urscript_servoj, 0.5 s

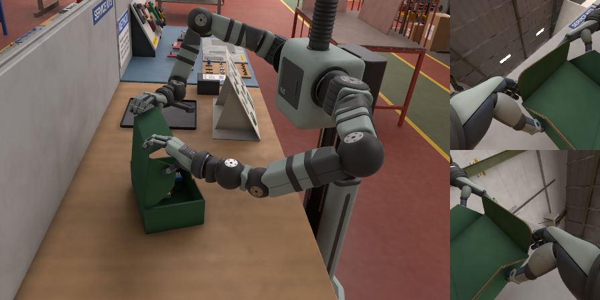R joints 114 17 11 101 -70 27 -78, 578 -23 232, 56 62 -56, 38 41 83, 65, tips 10 0 105, 18 78 105, 4 78 105, -10 79 102. L joints 96 68 54 108 -32 -3 -97, 571 195 230, 63 -53 -57, -43 37 -82, 66, tips 10 1 104, 18 -78 105, 3 -78 105, -11 -78 102. Torso joints 786. Base. Camera 697 1050 747, -29 -82 -49, -95 30 7
servoj([1.9826, 0.3053, 0.1994, 1.7625, -1.2166, 0.4714, -1.3630]) # right
rq_move(48) # right
set_thumb([0.010, 0.000, 0.105]) # right
set_index([0.018, 0.078, 0.105]) # right
set_middle([0.004, 0.078, 0.105]) # right
set_ring([-0.010, 0.079, 0.102]) # right
servoj([1.6726, 1.1903, 0.9376, 1.8815, -0.5651, -0.0578, -1.6928]) # left
rq_move(45) # left
set_thumb([0.010, 0.001, 0.104]) # left
set_index([0.018, -0.078, 0.105]) # left
set_middle([0.003, -0.078, 0.105]) # left
set_ring([-0.011, -0.078, 0.102]) # left
set_torso([0.786])
set_base([0.000, 0.000, 0.0000])

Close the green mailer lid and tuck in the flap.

servoj([1.9116, 0.4803, 0.2910, 1.9602, -1.1808, 0.2784, -1.6282]) # right
rq_move(51) # right
set_thumb([0.015, 0.001, 0.104]) # right
set_middle([0.004, 0.079, 0.105]) # right
servoj([1.6586, 1.3042, 0.8640, 2.0164, -0.5549, -0.2034, -1.8005]) # left
rq_move(52) # left
set_thumb([0.015, -0.001, 0.105]) # left
set_index([0.018, -0.079, 0.105]) # left
set_ring([-0.011, -0.079, 0.102]) # left
set_torso([0.784])
set_base([0.000, 0.000, -0.0004])
